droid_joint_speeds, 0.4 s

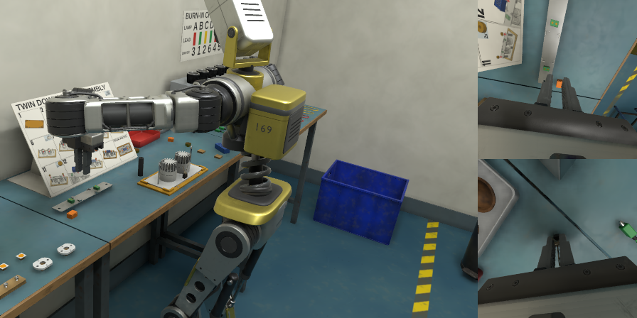R joints 51 55 -50 41 -112 70 18, 488 -585 18, 13 -9 -99, -60 -80 0, 9. L joints 87 51 -98 108 -95 81 -33, 421 210 123, 0 0 -100, -100 3 0, 17. Torso joints 440. Base. Camera -421 1150 713, 33 -86 -38, -90 -41 13

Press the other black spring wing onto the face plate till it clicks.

[-0.05, 0.31, 0.02, 0.67, 0.07, 0.23, 0.14, 1.00, 0.00, 0.00, 0.00, 0.00, 0.00, 0.00, 0.00, 0.84, 0.000, 0.000, 0.000, 0.000]
